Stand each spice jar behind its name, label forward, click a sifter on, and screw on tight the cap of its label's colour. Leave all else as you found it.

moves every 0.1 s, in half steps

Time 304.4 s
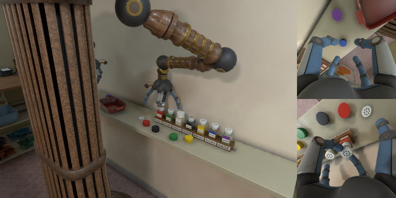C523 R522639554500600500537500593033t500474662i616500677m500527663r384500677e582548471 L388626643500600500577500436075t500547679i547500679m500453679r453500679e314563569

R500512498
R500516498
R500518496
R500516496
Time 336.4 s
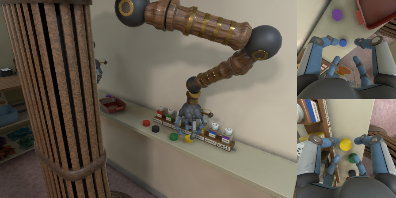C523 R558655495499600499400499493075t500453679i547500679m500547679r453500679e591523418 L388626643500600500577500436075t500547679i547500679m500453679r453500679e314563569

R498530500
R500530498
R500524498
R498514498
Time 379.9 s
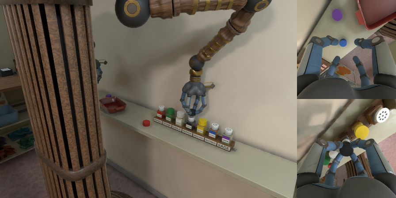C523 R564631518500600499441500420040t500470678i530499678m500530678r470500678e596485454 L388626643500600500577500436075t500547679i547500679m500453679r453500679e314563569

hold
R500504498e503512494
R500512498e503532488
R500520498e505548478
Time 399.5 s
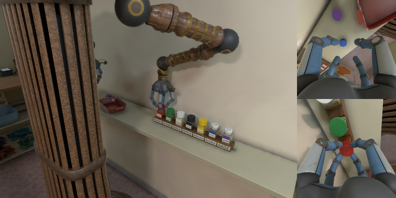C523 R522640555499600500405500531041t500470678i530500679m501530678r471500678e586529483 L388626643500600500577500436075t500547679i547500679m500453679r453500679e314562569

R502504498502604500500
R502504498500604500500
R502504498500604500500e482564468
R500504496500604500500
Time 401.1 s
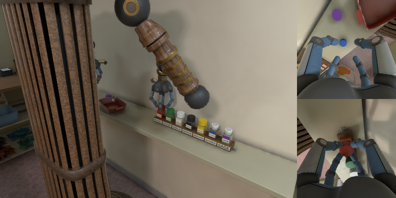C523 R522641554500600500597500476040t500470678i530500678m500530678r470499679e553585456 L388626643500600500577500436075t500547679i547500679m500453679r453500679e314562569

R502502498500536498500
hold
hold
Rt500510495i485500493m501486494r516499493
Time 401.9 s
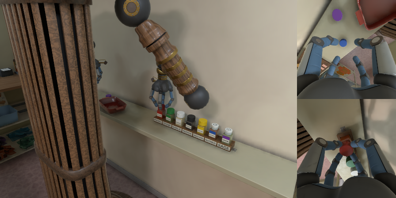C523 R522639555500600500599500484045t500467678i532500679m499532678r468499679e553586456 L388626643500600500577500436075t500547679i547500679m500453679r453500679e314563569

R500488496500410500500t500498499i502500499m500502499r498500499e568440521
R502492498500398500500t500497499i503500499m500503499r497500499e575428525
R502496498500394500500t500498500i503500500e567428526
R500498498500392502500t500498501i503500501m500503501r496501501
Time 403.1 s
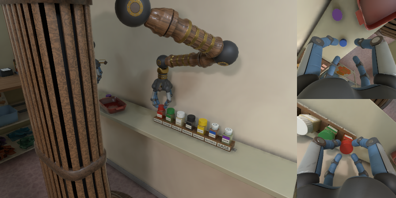C523 R522638555500600500436500577055t500463679i537500679m500537679r463500679e584541475 L388626643500600500577500436075t500547679i547500679m500453679r453500679e314563569

R500498498500398500500
R500498496500398500500e509440537
R500498496500398500500
R500498498500400502500
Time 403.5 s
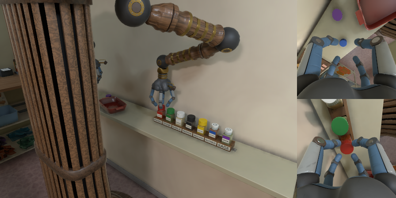C523 R522638555500600500400500508055t500463679i537500679m500537679r463500679e586527483 L388626643500600500577500436075t500547679i547500679m500453679r453500679e314562569

R500498498500402502500e500448536
R500498498500418500500
R500498496500444500500
R499500496500470500500
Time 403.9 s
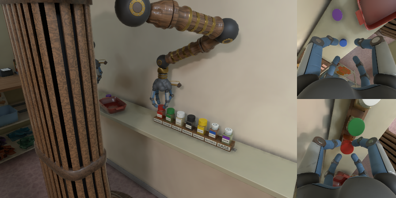C523 R522638555500600499411500455055t500463679i537500679m500537679r463500679e586518489 L388626643500600500577500436075t500547679i547500679m500453679r453500679e314562569

hold
hold
R502506496t500502500i498500500m500497499r502500500
R500514496t500504500i496500500m500494499r504500500
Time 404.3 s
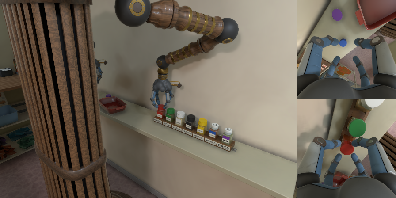C523 R522639555500600499412500453052t500464679i536500679m500535679r463500679e586518490 L388626643500600500577500436075t500547679i547500679m500453679r453500679e314562569

R500512498t500504500m500495500
R500506498t500504500i496500500m500496500r504500500
Rt500504500i496500500m500501500r504500500
Rt500504500i499500500r504500500
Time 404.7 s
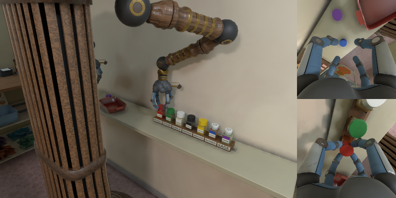C523 R522641555500600499411500453044t500469679i533500679m500533679r468500679e586520490 L388626643500600500577500436075t500547679i547500679m500453679r453500679e314562569

Rt500499500i501500500r504500500
R498500498500504500500t500502499i495500498m500495498r504500498
R498502498500524500500t500509496i485500494m500485494r513500494
R500502498500548500500t500516492i475500488m500477489r522500488e499524488
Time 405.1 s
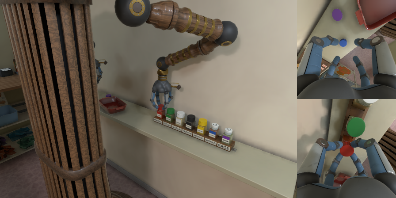C523 R522641555500600499406500466041t500471678i532500678m500531678r470500678e586521489 L388626643500600500577500436075t500547679i547500679m500453679r453500679e314562569

R502502496502574500500t500517491i473500486m500475487r525500486
R502502496502592500500r524500488
R500500496500600500500t500516492i474500487m499476488e496554467
R500500498500600500500
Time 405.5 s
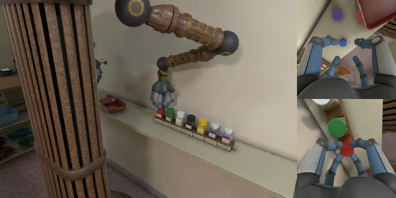C523 R522641555499600500406500535040t500471678i531500678m501530678r471500678e586531482 L388626643500600500577500436075t500547679i547500679m500453679r453500679e314563569

R500500498500600500500
R500500498500602500500
R500502498502602498500e482560468
R500502498502600498500
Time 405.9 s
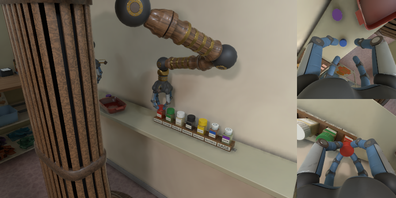C523 R522641555500600500459500591040t500471678i531500678m501530678r471500678e583545474 L388626643500600500577500436075t500547679i547500679m500453679r453500679e314562569

R500502498500600500500
R500502498500602500500e469564470
R500502498502602498500
R500502498502600498500
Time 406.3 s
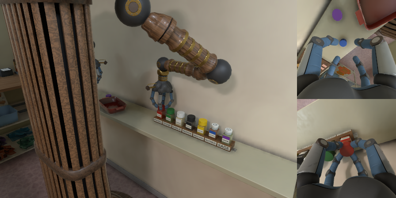C523 R522641554500600500535500594040t500471678i531500678m501530678r471500678e576559466 L388626643500600500577500436075t500547679i547500679m500453679r453500679e314562569

R500502498500600498500e457566474
R500502498500600498500
R500502498500600498500e446566477
R500502498502602500500
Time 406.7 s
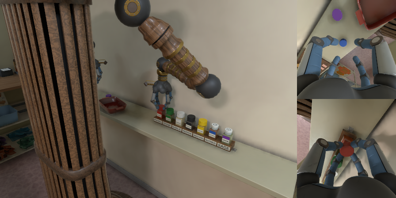C523 R522641555500600499591500542040t500471678i531500678m501530678r471500678e565574460 L388626643500600500577500436075t500547679i547500679m500453679r453500679e314563569

R500502498502602498500e436564478
R500502498500598498500
R500502498500582498500i474502486m496476487r522498488e441548491
R500502498500560498500
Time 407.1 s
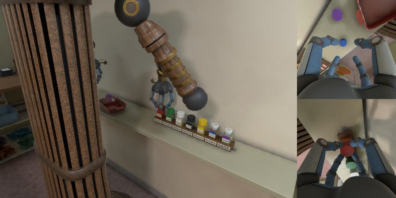C523 R522642554500600499597500476040t500471678i531495678m507530677r473505677e551587456 L388626643500600500577500436075t500547679i547500679m500453679r453500679e314563569

R502502498500534498500i473507486m490476487r520493489
Ri475511487m487476488r521489489
R502500498502504498500i476513488m486477488r521487489
Ri476514488m485477488r522486489
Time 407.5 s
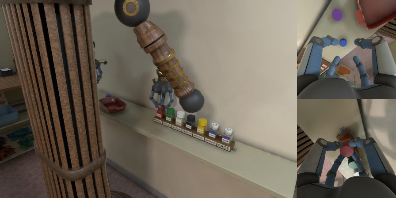C523 R522642554500600500595500468039t500471678i530493677m507530677r472506677e548590455 L388626643500600500577500436075t500547679i547500679m500453679r453500679e314563569

Rt500512494i481506491m493481491r517494491
Rt500504499i494504498m496494498r506496498 L496498501
R502498498t500499500i501500500m500501500r499500500 L487498506
R502496498i501501500 L476498513
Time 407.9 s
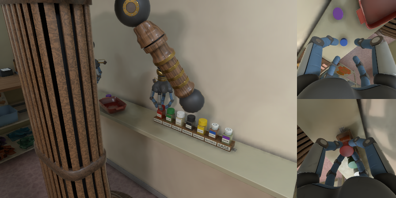C523 R522642555500600500594500467043t500469678i531492678m508531678r470507678e548590455 L386626644500600500577500436075t500547679i547500679m500453679r453500679e314562569

R500492498t500499500i502501500m500502500r499499500e507494507 L469498520
R494480501t500498500i502501500m499502500r499499500e522482515 L474498517
R481470506t500494500i506502500m498506500r494498500e537470529 L483500510
R456466517t500488500i512504500m495512501r486496500e542460554
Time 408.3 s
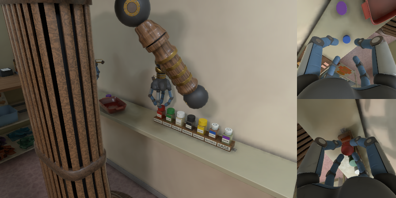C523 R519637556501600500594499466052t500464678i535494678m506536678r466506678e552586458 L381627648500600500577500436075t500547679i547500679m500453679r453500679e313561569

R432470532500498500500t500487500i513505501m495513501r485495501e517472573 L498498498
R410482543i509504501m496509501e479494584
R395494549500498502500m497504500r495497500e459506588
R391498549i502502500m498502500r498498500e451506589
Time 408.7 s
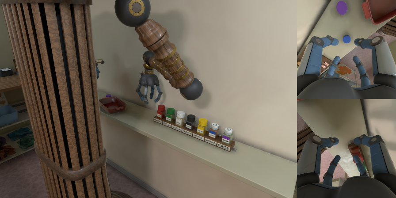C523 R498634567500600499595499468074t500453678i546499679m501547679r453501678e550583476 L381627648500600500577500436075t500547679i547500679m500453679r453500679e312561569

R391500549502498500500e447500588
R391500549502496500500e445496588
R391500551e443490588
R391500551e441486585
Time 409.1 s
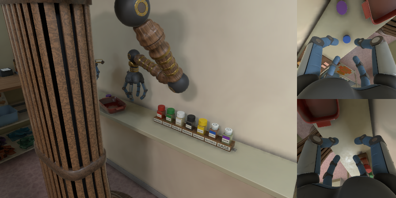C523 R474634579501600498595499469075t500453678i547500679m500547679r453500678e538582496 L381626648500600500577500436075t500547679i547500679m500453679r453500679e312561569

R391500551504498500500e437482583
R393508551504496500500e432480578
R395518549
R406542545
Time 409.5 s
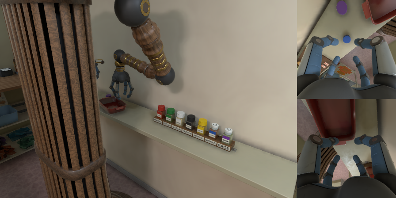C523 R450637591501600499596498471075t500453678i547500679m500547679r453500678e522578514 L381627648500600500577500436075t500547679i547500679m500453679r453500679e312561569

R423562537504498502500
R453552522
R479532509
R496514503
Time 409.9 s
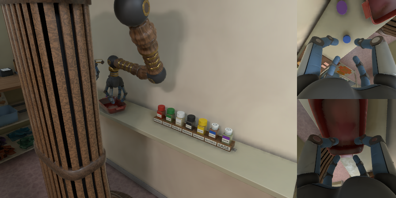C523 R440648595501600499596499471075t500453678i547500679m500547679r453500678e511577520 L381627648500600500577500436075t500547679i547500679m500453679r453500679e312561569

hold
hold
hold
hold
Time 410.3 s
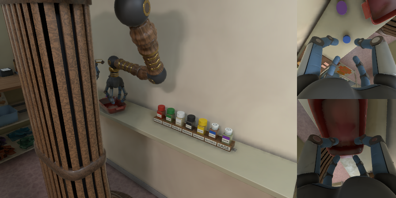C523 R440648596500600500596500471075t500453678i547500679m500547679r453500678e511578519 L381627648500600500577500436075t500547679i547500679m500453679r453500679e312561569

hold
hold
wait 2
B500501500
B500506500
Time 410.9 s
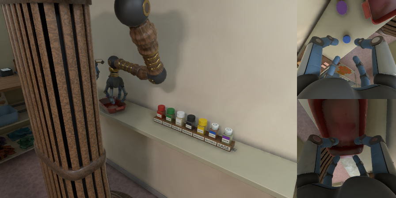C523 R440648596500600500596500471075t500453678i547500679m500547679r453500678e511578519 L381626648500600500577500436075t500547679i547500679m500453679r453500679e312561569

R500498498 B500513500
B500520499
B500526499
B500532500
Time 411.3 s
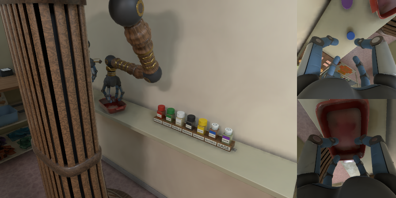C523 R432648602500600500596500471075t500453678i547500679m500547679r453500678e505577525 L373627655500600500577500436075t500547679i547500679m500453679r453500679e306561575

B500537500
B500540499
B500544499
B500547500
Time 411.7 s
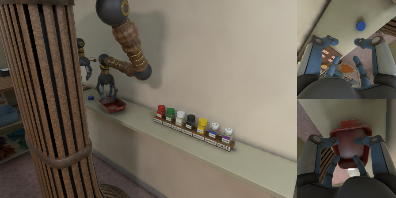C523 R418648614500600500596500471075t500453678i547500679m500547679r453500678e491578536 L359626667500600500577500436075t500547679i547500679m500453679r453500679e292561586

B499548500
B499549499
B500550499
B500549499
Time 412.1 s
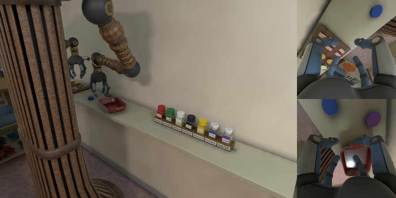C523 R401648628500600500596500471075t500453678i547500679m500547679r453500678e474578549 L342627681500600500577500436075t500547679i547500679m500453679r453500679e276561600

B500546500
B500543500
B500540499
B500536499
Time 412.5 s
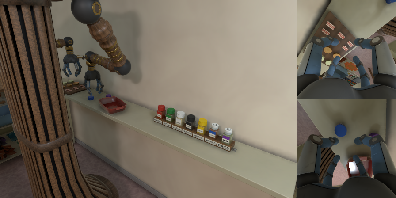C523 R387648640501600500596500471075t500453678i547500679m500547679r453500678e459578562 L328627693500600500576500436075t500547679i547500679m500453679r453500679e261561613

B500531500
B500525500
B500519500
B500512500
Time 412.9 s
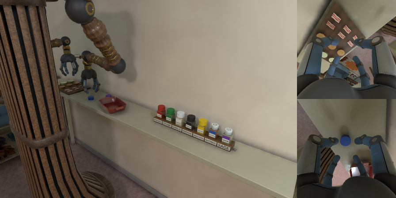C523 R379648647501600500596499471075t500453678i547500679m500547679r453500678e451578569 L320627700500600500577500436075t500547679i547500679m500453679r453500679e252561621

B500506500
hold
hold
hold
